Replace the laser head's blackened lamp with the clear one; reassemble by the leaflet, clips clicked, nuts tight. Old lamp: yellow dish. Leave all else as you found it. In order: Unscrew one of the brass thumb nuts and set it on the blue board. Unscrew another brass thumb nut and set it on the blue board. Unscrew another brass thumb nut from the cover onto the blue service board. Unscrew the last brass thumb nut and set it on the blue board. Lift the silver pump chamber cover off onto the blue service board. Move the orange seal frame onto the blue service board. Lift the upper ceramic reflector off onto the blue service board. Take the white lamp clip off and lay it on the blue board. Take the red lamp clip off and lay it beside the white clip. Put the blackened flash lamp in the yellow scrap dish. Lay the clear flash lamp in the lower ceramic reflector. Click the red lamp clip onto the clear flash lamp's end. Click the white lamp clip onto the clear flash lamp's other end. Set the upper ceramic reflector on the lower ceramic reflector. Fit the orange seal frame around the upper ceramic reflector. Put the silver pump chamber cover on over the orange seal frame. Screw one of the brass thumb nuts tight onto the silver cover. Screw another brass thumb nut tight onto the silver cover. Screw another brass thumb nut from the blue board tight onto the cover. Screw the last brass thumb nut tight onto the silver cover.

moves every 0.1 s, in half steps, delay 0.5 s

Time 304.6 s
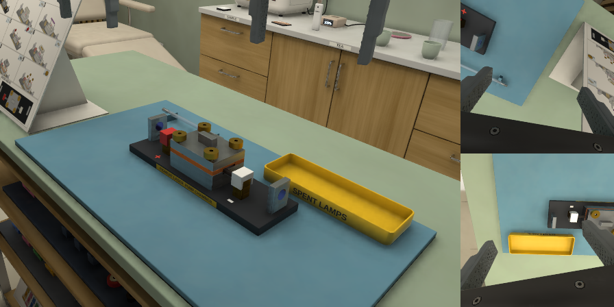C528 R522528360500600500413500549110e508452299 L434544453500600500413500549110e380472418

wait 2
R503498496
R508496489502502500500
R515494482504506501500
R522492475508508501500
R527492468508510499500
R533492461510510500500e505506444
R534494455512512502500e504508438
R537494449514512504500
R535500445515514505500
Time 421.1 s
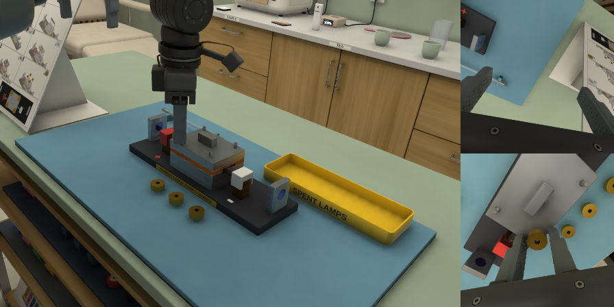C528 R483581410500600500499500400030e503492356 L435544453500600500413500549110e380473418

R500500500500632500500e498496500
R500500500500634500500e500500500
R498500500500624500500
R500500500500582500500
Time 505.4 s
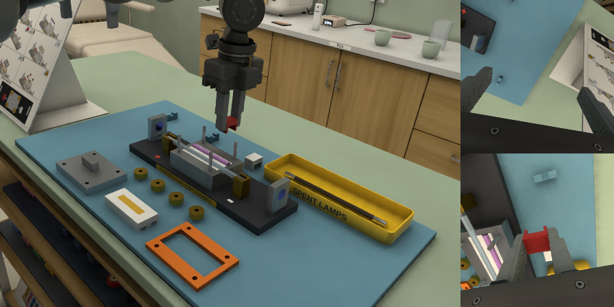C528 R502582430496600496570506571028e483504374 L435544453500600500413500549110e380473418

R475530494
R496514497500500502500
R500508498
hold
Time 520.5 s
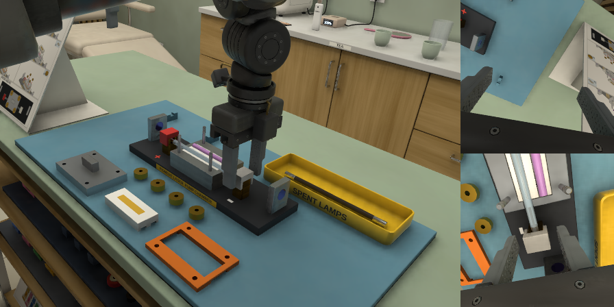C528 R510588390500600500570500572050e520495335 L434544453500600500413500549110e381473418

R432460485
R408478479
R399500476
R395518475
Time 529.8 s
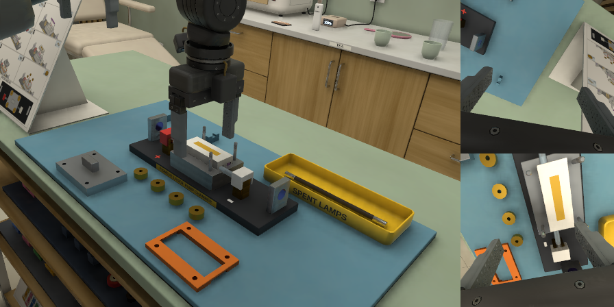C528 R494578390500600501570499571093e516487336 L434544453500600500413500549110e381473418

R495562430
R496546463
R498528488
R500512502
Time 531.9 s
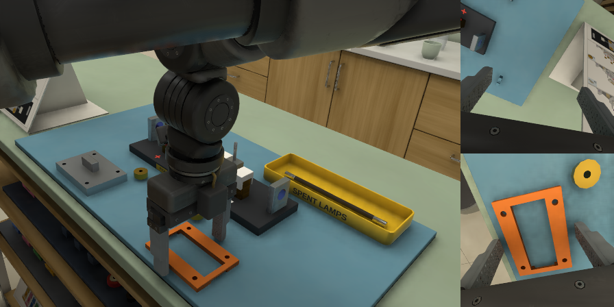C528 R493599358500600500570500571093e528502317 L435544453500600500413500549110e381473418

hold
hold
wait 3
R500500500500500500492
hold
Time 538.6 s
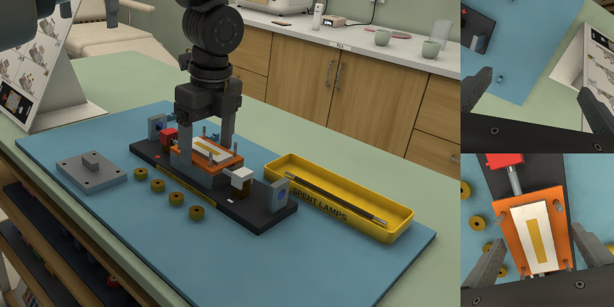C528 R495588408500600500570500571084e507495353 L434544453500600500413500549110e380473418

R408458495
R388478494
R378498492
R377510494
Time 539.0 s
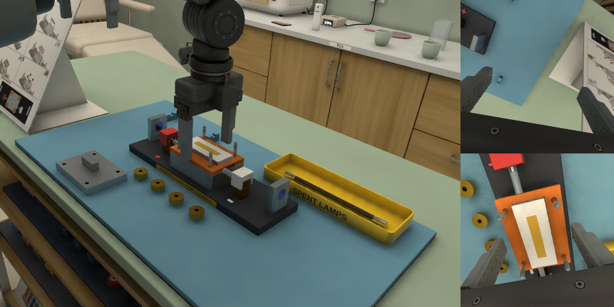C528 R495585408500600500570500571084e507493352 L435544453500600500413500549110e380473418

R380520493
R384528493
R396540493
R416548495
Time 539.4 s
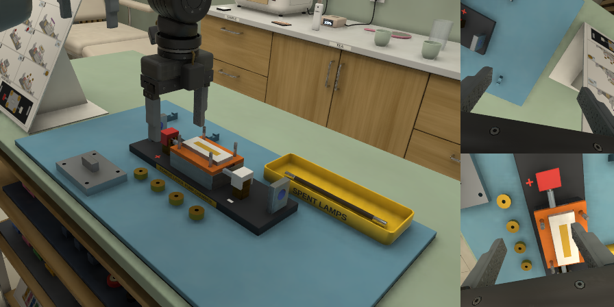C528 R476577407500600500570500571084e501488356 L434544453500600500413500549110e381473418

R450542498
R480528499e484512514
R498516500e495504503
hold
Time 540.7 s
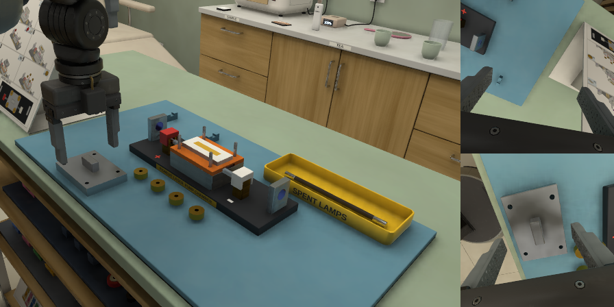C528 R445589405500600500570500571084e488496369 L434544453500600500413500549110e381473418

R500518500500500500472
R500510500
hold
hold
hold
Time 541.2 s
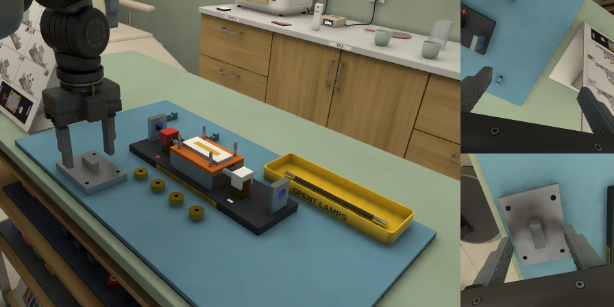C528 R445593405500600500570500571051e488499370 L434544453500600500413500549110e381473418

hold
hold
R500500500500500500478
hold
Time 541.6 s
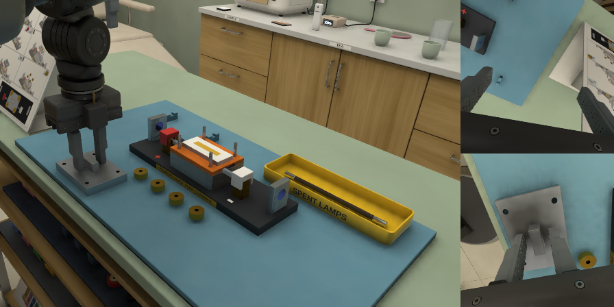C528 R445595405500600500570500571030e488500370 L434544453500600500413500549110e381473418

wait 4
R500498500
R500494500
R500488500
R498480500
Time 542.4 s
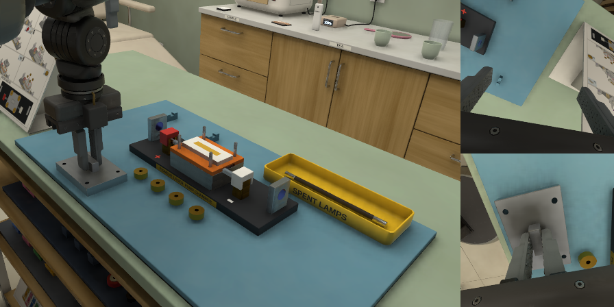C528 R445595405500600500570500571014e488500370 L434544453500600500413500549110e381473418

R506464499
R518444501
R540428502
R566424503
R585434503e534442453
R597444503e530440450
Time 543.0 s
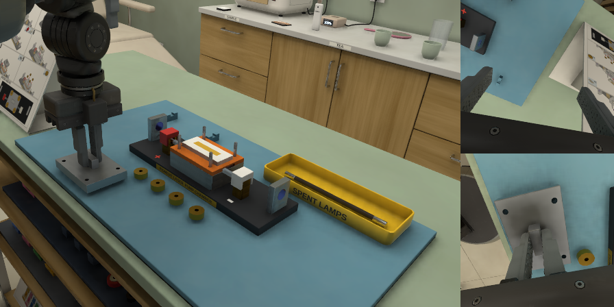C528 R445592405500600500570500571014e488498370 L434544453500600500413500549110e381473418

R600452506e530452452
R605458505e531470456
R604468507e530482462
R609476505
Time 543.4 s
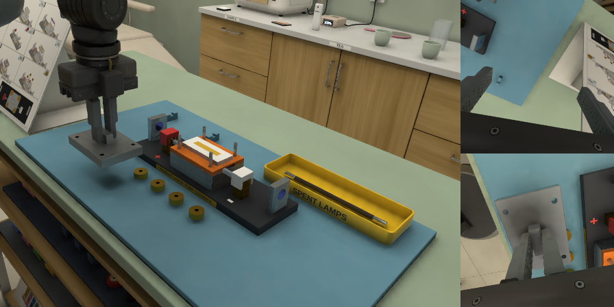C528 R456579406500600500570500571014e494488362 L434544453500600500413500549110e381473418

R603488504
R592506505
R566518503
R534520501
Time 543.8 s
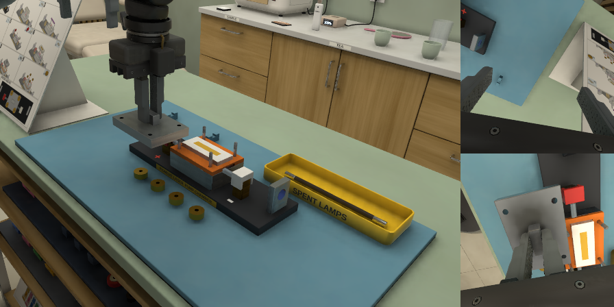C528 R476571407500600500570500571014e500481354 L434544453500600500413500549110e381473418

R508514501
R498508500
R496502499
hold
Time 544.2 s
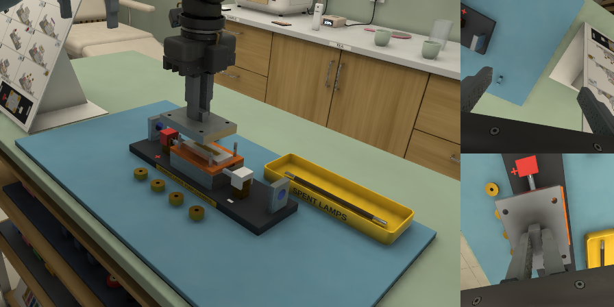C528 R493571408499600500570501571014e503481350 L435544453500600500413500549110e380473418

hold
hold
R498500500
R498504500
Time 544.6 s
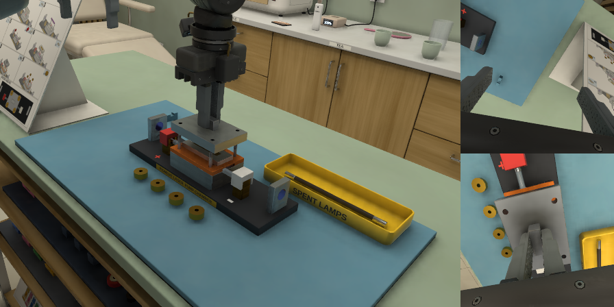C528 R495573408500600500570500571014e505484350 L434544453500600500413500549110e380473418

R498506500
R500508500
R500508498
R500510498
R500510500
R498510500
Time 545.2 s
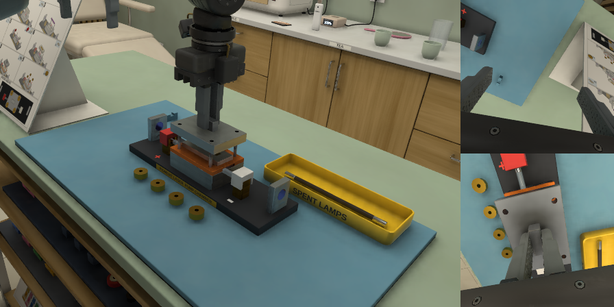C528 R495574408500600500570500571014e505484351 L435544453500600500413500549110e380473418

R498510500
R498510500
R500510500
R500510500
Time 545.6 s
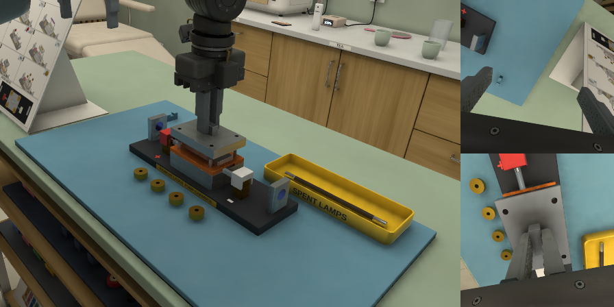C528 R495577408500600500570500571014e505486351 L435544453500600500413500549110e380473418

R500510500
R498510500
R498508498
hold
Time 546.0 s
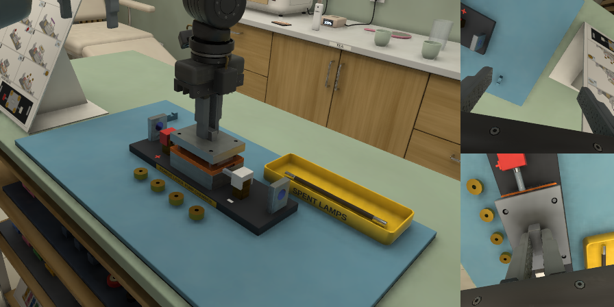C528 R495579408500600500570500571014e505487351 L435544453500600500413500549110e380473418

hold
hold
R500500500500500500518
hold
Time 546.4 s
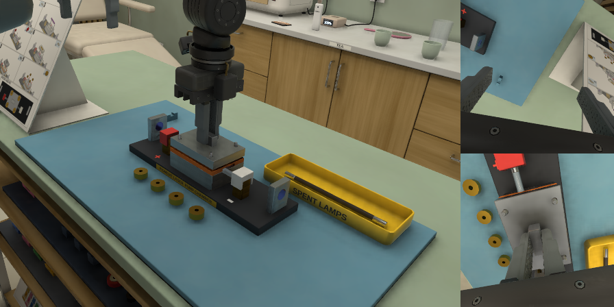C528 R495581409500600500570500571014e506489352 L435544453500600500413500549110e380473418

hold
hold
hold
hold
R500496500
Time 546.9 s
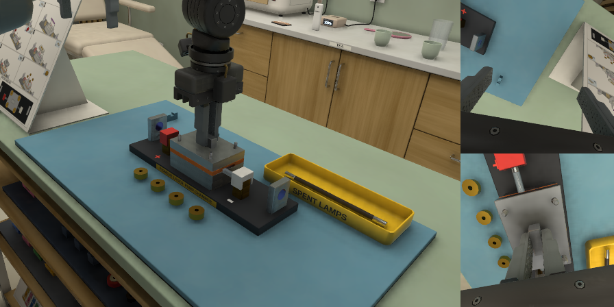C528 R495582408500600500570500571015e506489352 L434544453500600500413500549110e380473418

R500492500
R500484500
R500478500
R500470500
R498464500
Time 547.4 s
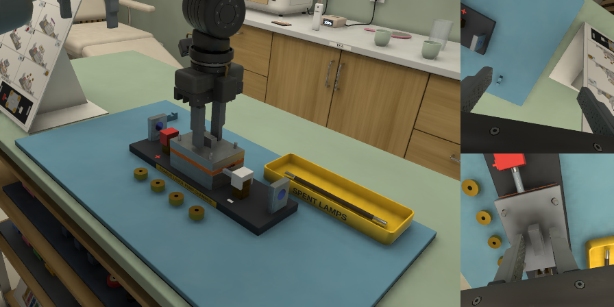C528 R495582408500600500570500571032e506489352 L434544453500600500413500549110e380473418

R485468492500488500500
R461480478500466500500
R439500466500446500500
R428522458500436500500
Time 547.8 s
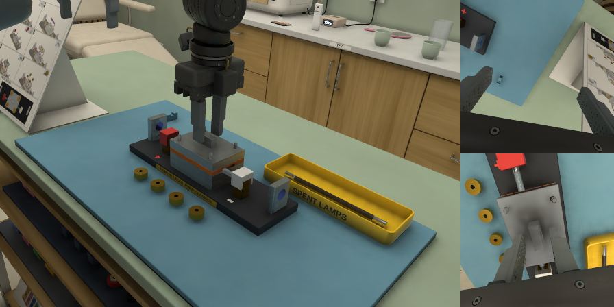C528 R495579408500600500570500571032e505488351 L435544453500600500413500549110e380473418

R431544461500436500500e497504506
R441560466498438500500
R455570475498438500500
R470572483500436502500
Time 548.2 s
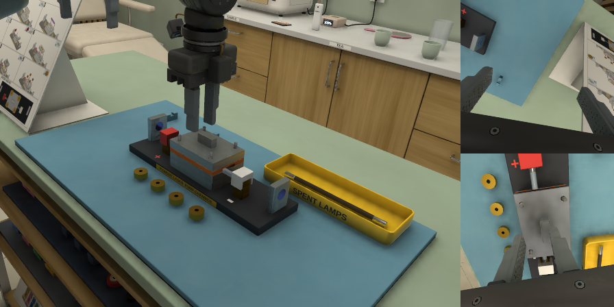C528 R490574406500600500559500580032e505483350 L435544453500600500413500549110e380473418

R485562492500448502500
R495542495
R498522500500492500500
R500510500
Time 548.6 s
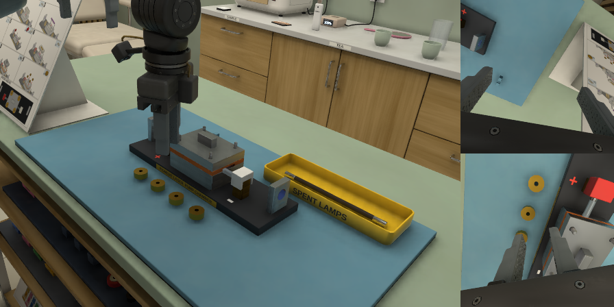C528 R477584398501600500515500599032e504485352 L434544453500600500413500549110e381473418

hold
hold
hold
R498510500500498500500
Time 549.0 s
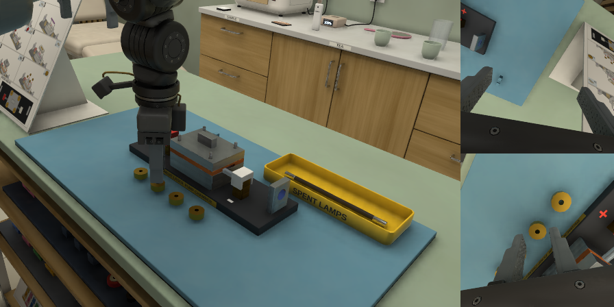C528 R475594397500600500492500600032e504491354 L435544453500600500413500549110e380473418

R498518500500496500500
R498524500
R500520500
R500514500
R500508500
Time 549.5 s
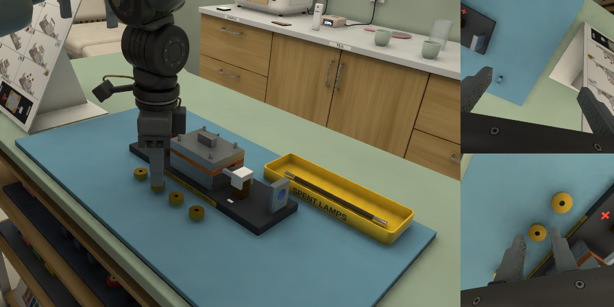C528 R475595397500600500492500600032e504492354 L435544453500600500413500549110e380473418

hold
hold
R500500500
hold
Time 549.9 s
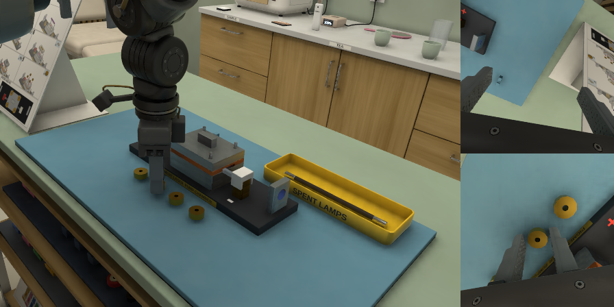C528 R475599397500600500490500600032e504494355 L435544453500600500413500549110e380473418

hold
R500500500500500500485
hold
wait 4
R500498500500500500490
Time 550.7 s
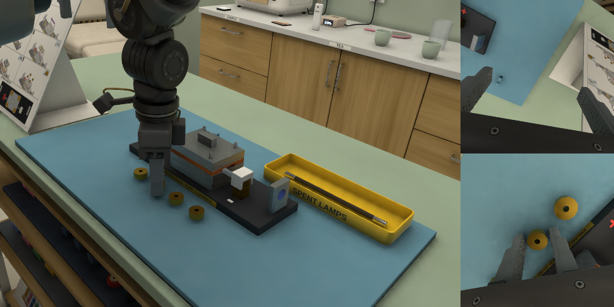C528 R475599397500600500490500600031e504495355 L434544453500600500413500549110e380473418

R500494500
R500488500500498500500
R500482500500494500500
R500468500500490500500
R502444502500488500500
R508424511500490500500
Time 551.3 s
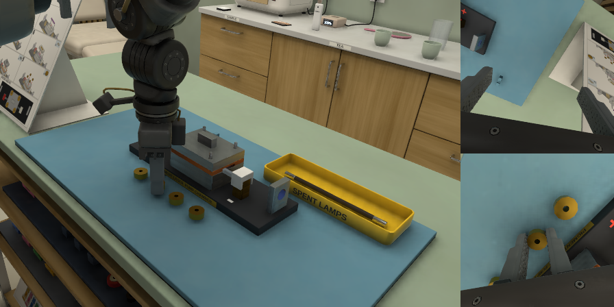C528 R475599397500600500490500600024e504495355 L434544453500600500413500549110e380473418

R517412523500490500500
R528416537500490500500
R538426551500490500500e474454500
R548446565500490500500
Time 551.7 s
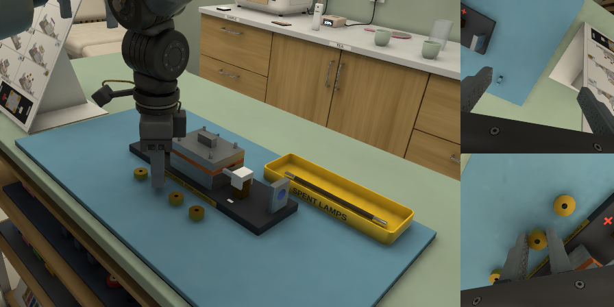C528 R475593397500600500485500599024e504490354 L435544453500600500413500549110e380473418

R555466574500490500500
R557488574500490500500
R550512567500490498500
R537524548500490498500
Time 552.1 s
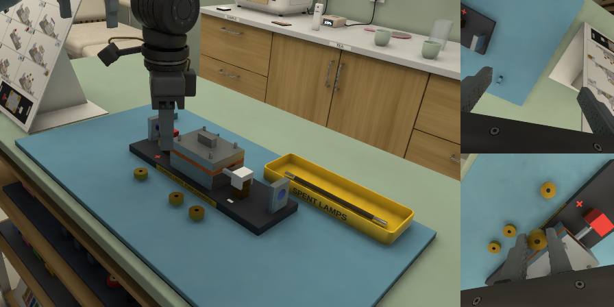C528 R480577404500600500478500598024e502480352 L434544453500600500413500549110e381473418

R519526523500492498500
R505518505
R498512498
R498506498502500500500
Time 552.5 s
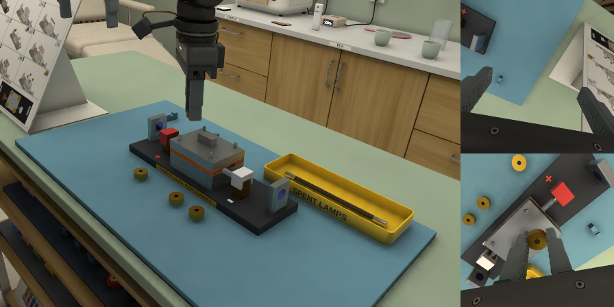C528 R489573416499600499472500596024e496480356 L434544453500600500413500549110e381473418

hold
hold
hold
R500498500
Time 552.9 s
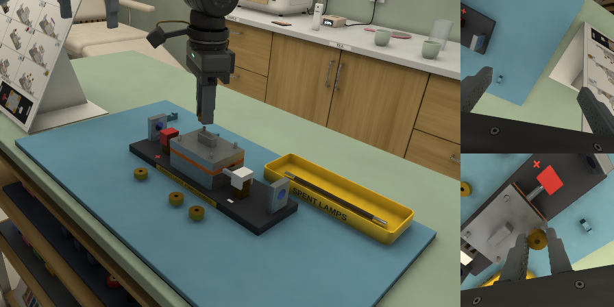C528 R493577421500600499468501595024e493484361 L434544453500600500413500549110e381473418

hold
hold
R500500500
R500502500
R500506498
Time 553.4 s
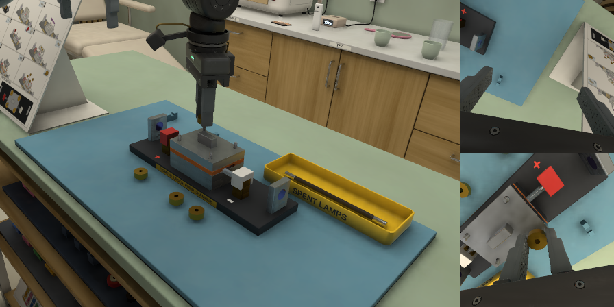C528 R493578421500600500468500595024e493485361 L434544453500600500413500549110e381473418

R500508498
R500508498
R500508500
R500508500
R500508500
R498506500
hold
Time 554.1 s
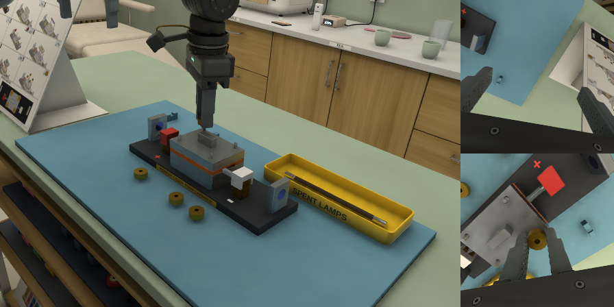C528 R493579420500600500468500595024e494485361 L434544453500600500413500549110e381473418

hold
R500500500500550500500
R500500500500600500500
R500500500500630500500
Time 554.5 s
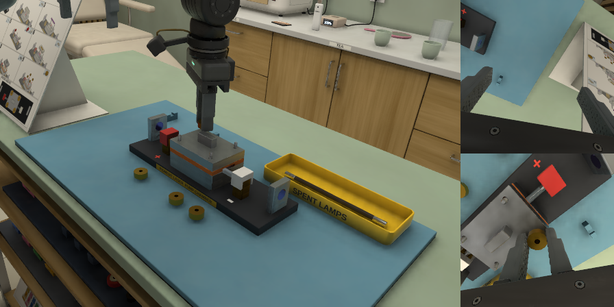C528 R493580421500600500468500595024e494486362 L434544453500600500413500549110e381473418

R500500500500632500500
R500500500500632500500
R500500500500634500500
R500500500500634500500e504512501
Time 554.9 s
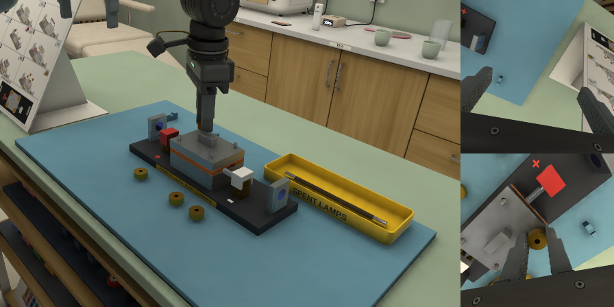C528 R493581421500600500477500597024e494487362 L435544453500600500413500549110e381473418

R500500500500634500500e500502502
R500500500500634500500e500498500
R500500500500634500500e500500500
R500500500500634500500e500498498
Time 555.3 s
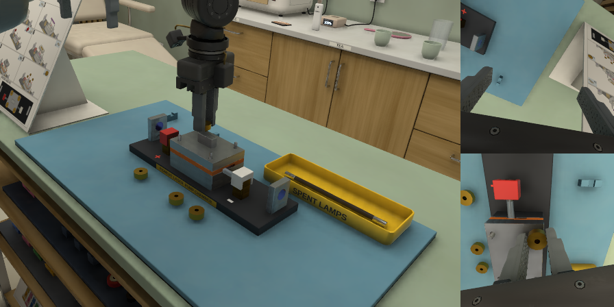C528 R493581421500600500568500573024e497494361 L434544453500600500413500549110e381473418

R500500500500634500500e500500500
R500500500500634500500e500500500
R500500500500634500500e500500500
R500500500500634500500e502504498
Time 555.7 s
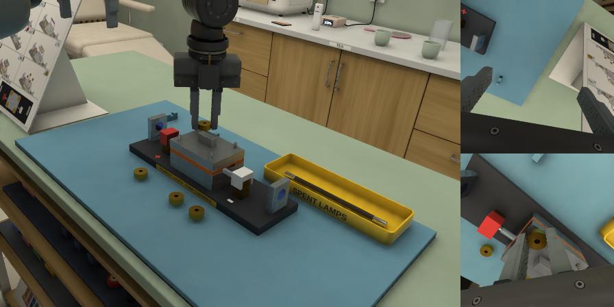C528 R493581421500600500600500492024e498494362 L434544453500600500413500549110e381473418

R500500500500634500500e502502498
R500500498500632500500e500498500
R500500498500634500500e500498500
R500500498500634500500e500500500
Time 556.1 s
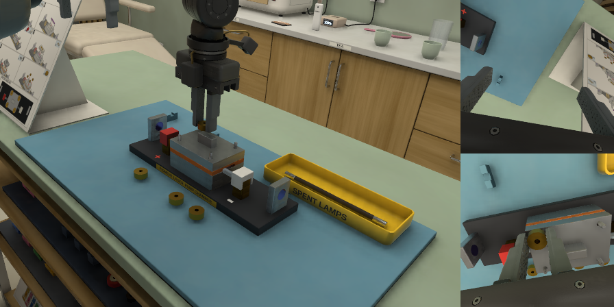C528 R493581421500600500565500424024e498494362 L434544453500600500413500549110e381473418

R500500498500634500500e500498500
R500500498500634500500e500498500
R500500498500634500500e500498500
R500500498500634500500e500502502
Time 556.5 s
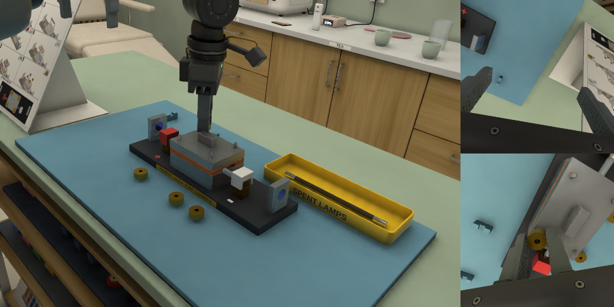C528 R493581421500600500481500402024e498494361 L435544453500600500413500549110e381473418

R500500500500634500500e502506500
R500500500500634500500e500504502
R500500500500626500500
R500500500500584500500
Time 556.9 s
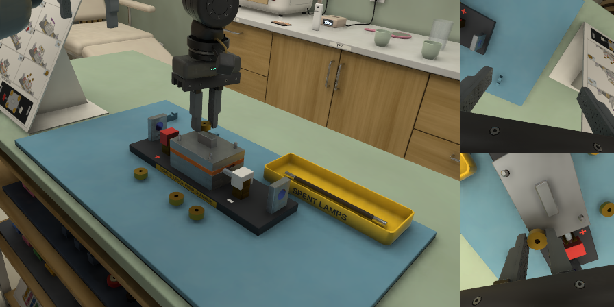C528 R493581421500600500407500463024e498494361 L434544453500600500413500549110e381473418

R500500498500538500500
hold
hold
hold
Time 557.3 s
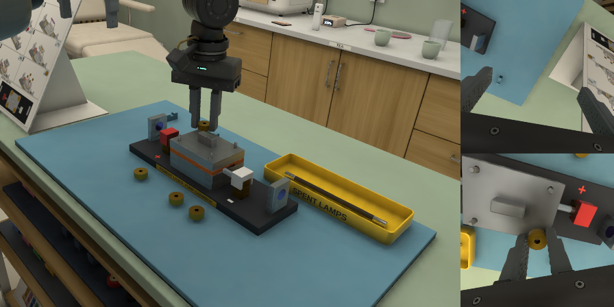C528 R493581421500600500413500549024e498495361 L434544453500600500413500549110e381473418

R500500498500498500510
R500500500500488500505
R500500500500450500500e494484501
R498498500500406500500
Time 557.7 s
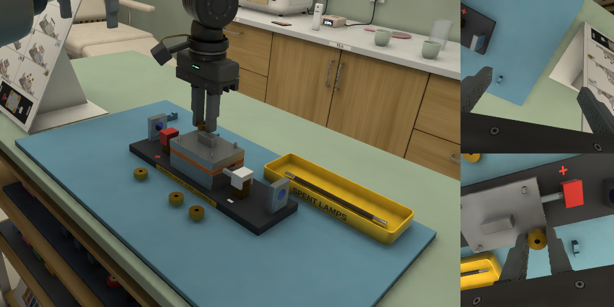C528 R493581421500600500429500571024e499496361 L434544453500600500413500549110e381473418

R498498500500378500500
R498498500500370500500
R500500500500368500500
R500500500500368500500
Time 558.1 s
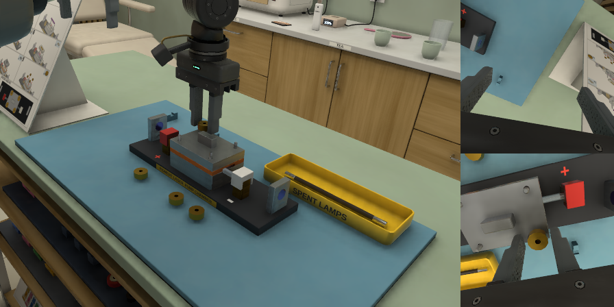C528 R493581420500600500426500567029e499496361 L435544453500600500413500549110e381473418

R500500500500370500500e494490501
R500498500500370500500e498498500
R500498500500368500500e502506500
R500500500500368500500
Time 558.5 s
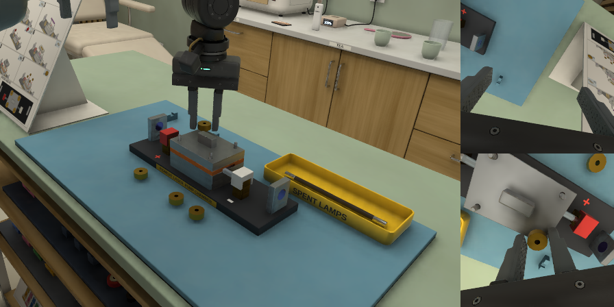C528 R493581420500600500400500494029e497492361 L434544453500600500413500549110e381473418

R500500500500368500500e502502498
R498500500500366500500e502502498
R498500500500370500500
R500500500500370500500e500498498
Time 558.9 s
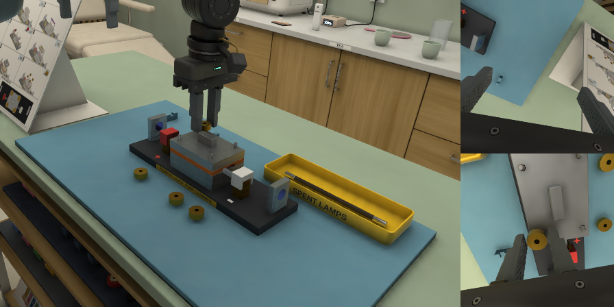C528 R493581420500600500441500419029e496490362 L434544453500600500413500549110e381473418

R500498500500368500500e502502498
R500500500500368500500
R500500500502368500500e500496500
R500500500500370500500e502504498
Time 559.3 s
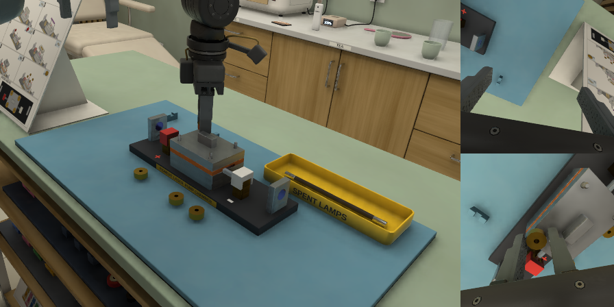C528 R493581420500600500536500407029e495490362 L434544453500600500413500549110e381473418

R500500500500370500500
R500500500500368500500e498496500
R500498500500366500500e502500498
R500500500500368500500e504506499
